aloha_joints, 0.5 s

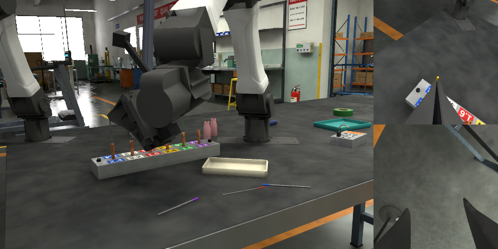R joints 1 22 78 79 92 3, 393 -297 123, 3 -4 -100, 3 100 -4, 75. L joints 21 25 105 58 31 81, 310 24 112, -37 -77 -51, -90 43 1, 1. Camera 868 246 208, -97 -15 -20, -14 99 -3
[0.367, 0.429, 1.834, 1.020, 0.546, 1.412, 0.02, 0.024, 0.381, 1.358, 1.374, 1.613, 0.054, 1.00]

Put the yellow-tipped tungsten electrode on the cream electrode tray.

[0.346, 0.378, 1.776, 1.127, 0.567, 1.283, 0.00, 0.024, 0.381, 1.358, 1.374, 1.613, 0.054, 1.00]
